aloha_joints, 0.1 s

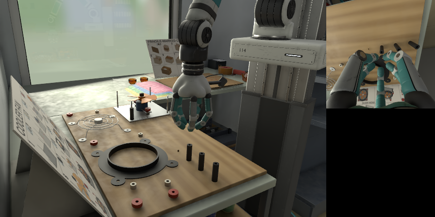R joints -1 36 116 -1 29 -10, 527 5 951, 0 -1 -100, 98 20 -1, 28, tips 0 -22 146, 21 -7 146, 13 18 146, -13 18 146, -21 -7 146. Torso joints 809. Base. Camera 1072 445 1243, -66 -67 -33, -71 70 1
[-0.013, 0.623, 2.018, -0.020, 0.503, -0.170, 0.18, 0.000, -0.022, 0.146, 0.021, -0.007, 0.146, 0.013, 0.018, 0.146, -0.013, 0.018, 0.146, -0.021, -0.007, 0.146, 0.809, 0.000, 0.000, 0.000]

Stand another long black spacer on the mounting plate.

[-0.018, 0.645, 2.012, -0.001, 0.483, -0.182, 0.18, 0.000, -0.022, 0.146, 0.022, -0.007, 0.147, 0.013, 0.018, 0.146, -0.013, 0.018, 0.147, -0.022, -0.007, 0.147, 0.809, 0.000, 0.000, 0.000]
